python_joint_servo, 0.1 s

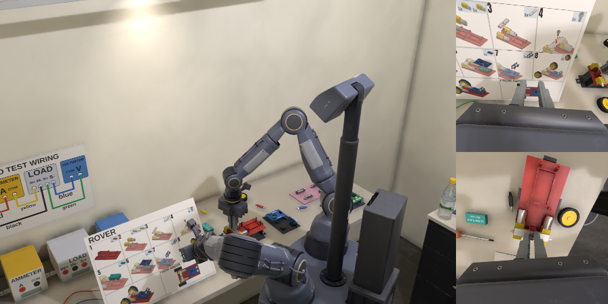R joints -27 39 -1 106 -24 47 -43, 413 -44 109, 0 -1 -100, -100 4 0, 8. L joints 93 29 84 139 -121 12 -116, 416 229 169, 70 -32 -64, -41 -91 1, 23. Torso joints 515. Base. Camera -422 1185 1232, 50 -72 -47, -83 -56 -1
right.servo_j([-0.472, 0.678, -0.025, 1.851, -0.418, 0.820, -0.759])
right.gripper.move(0.008)
left.servo_j([1.617, 0.505, 1.470, 2.434, -2.105, 0.207, -2.018])
left.gripper.move(0.023)
torso.move(0.515)
base.move(0.000, 0.000, 0.000)

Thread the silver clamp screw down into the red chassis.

right.servo_j([-0.564, 0.687, -0.149, 1.845, -0.311, 0.799, -0.369])
left.servo_j([1.616, 0.506, 1.469, 2.434, -2.106, 0.207, -2.018])
